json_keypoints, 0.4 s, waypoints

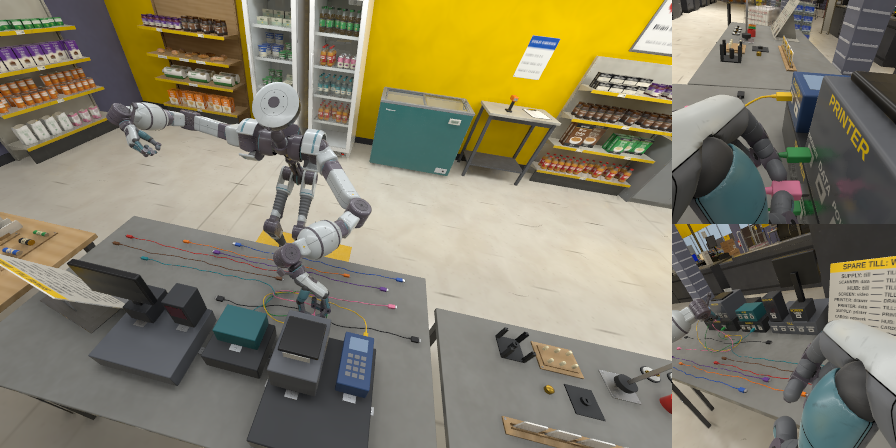R 445 -520 344, -21 74 -65, 96 26 -1, 8, tips 24 38 133, 26 78 136, 9 55 93. L 985 434 115, 61 12 -78, 15 -99 -4, 3, tips 24 -41 134, 27 -72 136, 9 -56 79. Base. Camera 1443 536 1013, -74 -10 -67, -20 98 9
{"right": {"points": [469.9, -608.1, 421.5, 431.9, -523.5, 344.1, 458.6, -516.2, 344.0], "thumb": [24.3, 38.3, 133.0], "index": [26.2, 78.0, 135.5], "middle": [8.7, 54.6, 92.7]}, "left": {"points": [910.8, 418.9, 208.7, 986.3, 422.5, 114.9, 982.8, 445.1, 115.7], "thumb": [23.9, -40.5, 133.9], "index": [26.8, -72.0, 136.2], "middle": [8.7, -55.8, 78.7]}, "base": [0.0, 0.0, 0.000]}

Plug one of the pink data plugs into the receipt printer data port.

{"right": {"points": [469.7, -608.1, 421.6, 431.6, -523.5, 344.2, 458.5, -516.1, 344.1], "thumb": [24.4, 38.4, 133.0], "index": [26.1, 77.9, 135.5], "middle": [8.7, 54.7, 92.8]}, "left": {"points": [914.7, 420.1, 209.9, 990.6, 424.7, 116.5, 987.6, 444.5, 117.2], "thumb": [27.5, -66.2, 119.7], "index": [32.4, -48.0, 120.5], "middle": [8.8, -55.8, 78.6]}}
